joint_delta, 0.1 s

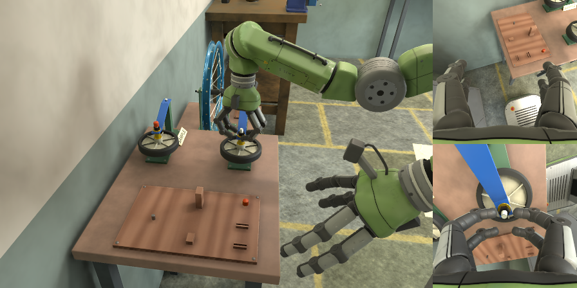R joints 9 -14 61 62 57 -138 -119, 487 -245 854, 2 7 -100, -96 28 0, 24, tips 19 -19 131, 18 20 130, -18 19 130, -18 -19 130. L joints -14 -67 36 141 21 -76 107, 341 133 957, 69 -17 -70, -28 -96 -5, 126, tips 18 74 147, 18 -74 147, -18 -74 147, -18 74 147. Torso joints 706. Base. Camera 420 490 1333, 14 -82 -56, -99 -17 -1

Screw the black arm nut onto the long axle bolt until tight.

R500512476519541444283492t500504500i500496500m500496500r500505500 B500500500
